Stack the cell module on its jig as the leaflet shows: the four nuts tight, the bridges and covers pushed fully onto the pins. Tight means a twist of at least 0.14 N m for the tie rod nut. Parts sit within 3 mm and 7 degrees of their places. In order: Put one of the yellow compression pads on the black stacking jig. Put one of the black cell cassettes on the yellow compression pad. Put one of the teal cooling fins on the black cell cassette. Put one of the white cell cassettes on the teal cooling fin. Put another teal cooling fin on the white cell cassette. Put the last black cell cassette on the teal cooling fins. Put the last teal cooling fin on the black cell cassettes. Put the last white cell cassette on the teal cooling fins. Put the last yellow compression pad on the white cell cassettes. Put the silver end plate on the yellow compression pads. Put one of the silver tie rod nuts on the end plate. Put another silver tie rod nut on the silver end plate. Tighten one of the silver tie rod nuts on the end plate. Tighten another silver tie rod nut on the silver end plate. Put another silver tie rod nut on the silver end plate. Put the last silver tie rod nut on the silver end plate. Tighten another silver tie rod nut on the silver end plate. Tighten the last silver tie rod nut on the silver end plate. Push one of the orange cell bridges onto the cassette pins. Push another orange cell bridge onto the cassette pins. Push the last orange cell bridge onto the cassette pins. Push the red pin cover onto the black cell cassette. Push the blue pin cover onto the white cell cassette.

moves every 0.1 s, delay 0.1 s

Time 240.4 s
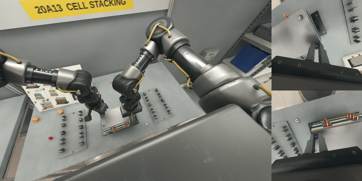C554 R491648307500600500403500476012e523546347 L444649312501600500411501545012e397541300

R499500497499528500500 L498499498500528500500
R499500497499516500500 L498499499500515500500
R499500497500509500500 L497499499500509501500
R499500497500506500500 L497499499500506501500
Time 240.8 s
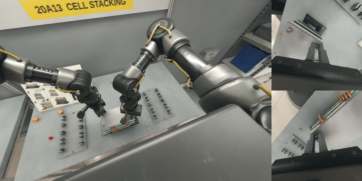C554 R491648307500600500402500520012e523547347 L444648312501600500438501578012e398539301

R499500497499506500500 L497499499500506501500
R499500497499506500500 L497499499500506501500
R499500497499506500500 L497499499500506501500e497502499
R499500497499506500500 L497499499500506501500
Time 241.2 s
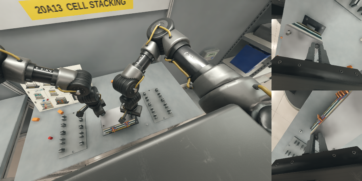C554 R491648307500600500404500528012e523547347 L444649312501600500444501583012e398539301

R499500497499506500500 L497499499501506500500
R499500497499506500500 L497499499501506500500e497504499
R499500497500506500500 L497499499500506501500
R499500497500506500500 L497499499500506501500
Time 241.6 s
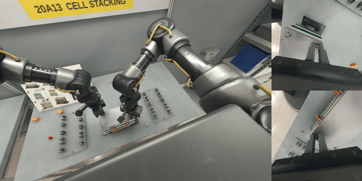C554 R491648307500600500407500536012e523547347 L444648312501600500451500587012e397539300

R499500497499506500500 L497500499500506501500
R499500497499506500500 L497499499500506501500
R499500497499506500500 L497499499500506501500
R499500497499506500500 L497499499500506501500
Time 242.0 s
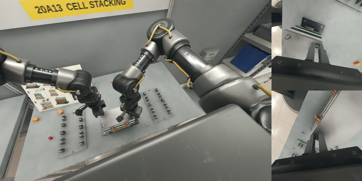C554 R491648307500600500410500543012e523548347 L444648312501600500458500591012e397540301

R499500497499506500500 L497499499500506501500
R499500497499506500500 L497499499500506500500
R499500497499506500500 L497499499500506500500
R499500497500506500500 L497499499500506501500
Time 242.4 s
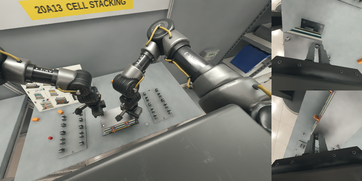C554 R491648307500600500413500550012e524548347 L444648312501600500466500594012e397540301

R499500497500506500500 L497499499501506501500
R499500497499506500500e498498499 L497499499501506501500
R499500499500500500500e500501500 L499500499500500500500
hold
